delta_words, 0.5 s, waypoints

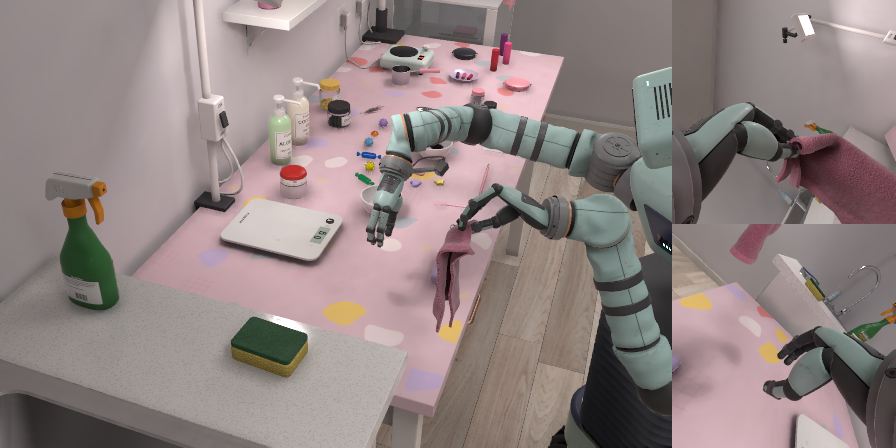R 96 819 1176, -8 98 -16, -46 -17 -87, 36, tips 13 15 104, 18 64 105, 3 64 105. L 199 633 943, -86 50 -13, 51 83 -20, 0, tips 15 -29 106, 23 -41 105, 5 -41 107. Camera 917, 0 56 83, 100 -1 0

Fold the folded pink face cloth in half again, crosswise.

R right 0 open 1t500500500i500500500m500500500 L right 25 down 60 away 45 tipright 1t500475491i493512495m499507496
